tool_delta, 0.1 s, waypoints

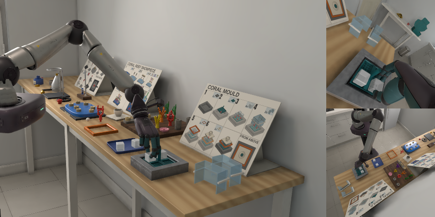R -34 512 1295, 0 100 -1, 49 0 -87, 27, tips 16 25 125, 25 66 126, 6 68 125, -10 43 56, -22 42 51. Base. Camera 573, 1 25 97, 100 -3 0

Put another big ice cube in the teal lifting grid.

R501500501500500500498t500499500i500501500m500501500r500499500l500500500
